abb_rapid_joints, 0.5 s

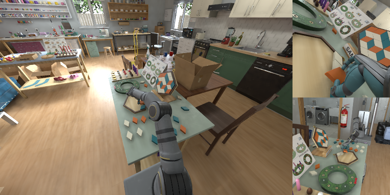R joints 17 53 30 63 -66 61 89, 658 -80 852, 3 1 -100, 50 -86 1, 21, tips 14 16 91, 14 61 92, 5 37 55. Torso joints 466. Base. Camera 28 135 1449, 72 -30 -63, -38 -93 1
MoveAbsJ [16.9,53.5,30.2,62.6,-65.7,60.9,89.4], vmax, fine, tool0;
g_MoveTo 20.9;
Set_thumb [13.6,15.6,90.9];
Set_index [13.6,61.4,91.8];
Set_middle [5.4,36.9,55.1];
Set_torso [465.7];
Set_base [0.0,0.0,0.0];

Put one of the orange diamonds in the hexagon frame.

MoveAbsJ [15.9,55.4,29.6,61.3,-65.8,60.7,90.6], vmax, fine, tool0;
g_MoveTo 6.0;
Set_thumb [13.5,19.4,89.6];
Set_index [13.8,57.0,90.2];
Set_middle [5.4,36.8,55.8];
Set_base [0.0,-0.1,0.0];
